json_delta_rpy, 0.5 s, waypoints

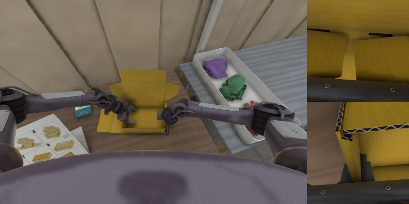R 439 -76 812, 42 0 -91, 1 100 0, 9. L 438 124 799, 3 -48 -88, 100 0 3, 79. Base. Head 0 60. Camera 112 -2 1539, 50 0 -86, 0 -100 0

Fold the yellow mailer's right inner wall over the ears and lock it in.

{"right": {"position": {"x": 1.5, "y": 1.6, "z": -25.3}, "rotation": {"roll": 0.0, "pitch": 0.0, "yaw": -0.5}, "grip": 0.06}, "left": {"position": {"x": -4.4, "y": 1.6, "z": -17.0}, "rotation": {"roll": -1.1, "pitch": 1.7, "yaw": -0.3}, "grip": 0.73}}
